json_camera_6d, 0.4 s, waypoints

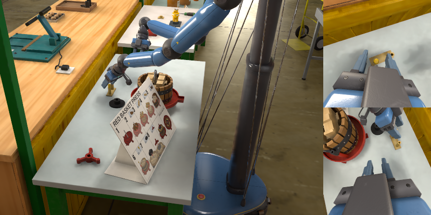R -142 -269 2012, -22 97 -7, -95 -19 26, 28. L -300 -134 1970, -49 47 73, 62 -40 67, 53. Base. Camera 1761, 3 -85 -53
{"right": {"position": [-0.142, -0.269, 2.012], "rotation": [-0.240, -0.124, -0.963, -0.947, -0.191, 0.260], "gripper": 0.028}, "left": {"position": [-0.300, -0.134, 1.970], "rotation": [-0.605, -0.790, 0.097, 0.625, -0.396, 0.673], "gripper": 0.053}, "base": [0.000, 0.000, 0.000]}

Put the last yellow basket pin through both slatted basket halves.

{"right": {"position": [-0.143, -0.269, 2.012], "rotation": [-0.240, -0.124, -0.963, -0.947, -0.191, 0.260], "gripper": 0.028}, "left": {"position": [-0.300, -0.134, 1.970], "rotation": [-0.601, -0.793, 0.102, 0.632, -0.393, 0.668], "gripper": 0.016}, "base": [0.000, 0.000, 0.000]}
